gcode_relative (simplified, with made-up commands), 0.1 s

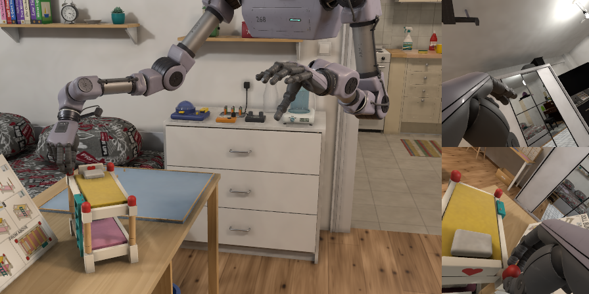R 608 -373 218, 0 0 -100, 83 56 0, 15, tips 15 33 124, 22 63 125, 5 63 125, -12 43 56, -28 40 51. L 476 232 478, 80 -27 -54, -56 -1 -82, 96, tips 15 12 123, 26 -105 124, 5 -106 125, -16 -106 122, -40 -102 103. Base. Camera 1386 816 679, -75 -60 -28, -62 78 0

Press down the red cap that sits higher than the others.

T1 G91 G1 X-0.1 Y-0.2 Z-0.9 A-0.5 B0.2 C0.0 S0.4
